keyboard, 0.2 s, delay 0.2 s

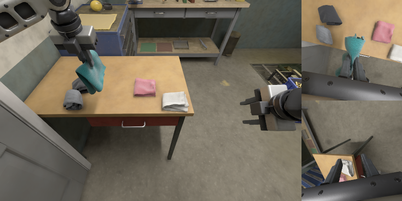R 311 352 258, 0 87 50, 1 50 -87, 50. L -220 266 411, -1 98 20, 100 0 2, 9. Base. Head 0 49. Camera 1339, 0 75 66, 100 0 0

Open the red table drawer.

R> f21 L> f21 x4
